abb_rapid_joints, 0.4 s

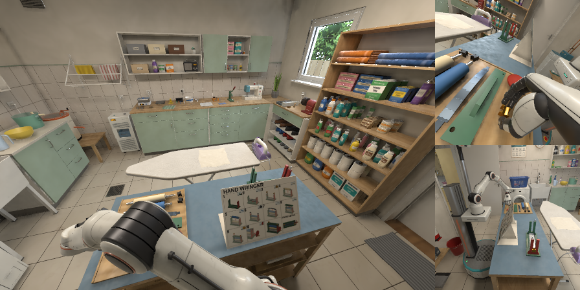R joints -60 49 81 -55 97 137, 449 416 35, 21 0 -98, -3 -100 0, 30, tips 21 41 176, 34 93 178, 9 92 178, -14 58 93, -30 56 84. Torso joints 587. Base. Camera 29 140 816, 83 -18 -53, -21 -98 0
MoveAbsJ [-59.9,49.0,80.8,-55.3,96.9,137.2], vmax, fine, tool0;
g_MoveTo 30.1;
Set_thumb [21.1,41.0,176.3];
Set_index [34.0,92.5,177.7];
Set_middle [9.3,92.2,177.8];
Set_ring [-14.1,57.5,93.5];
Set_little [-30.4,56.0,84.2];
Set_torso [587.3];
Set_base [0.0,0.0,0.0];

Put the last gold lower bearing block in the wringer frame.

g_MoveTo 20.3;
Set_thumb [21.3,45.0,176.4];
Set_index [34.0,85.3,177.8];
Set_middle [9.3,89.9,177.9];
Set_ring [-14.2,57.6,93.7];
Set_little [-30.0,56.0,84.2];
Set_base [0.1,0.1,0.0];
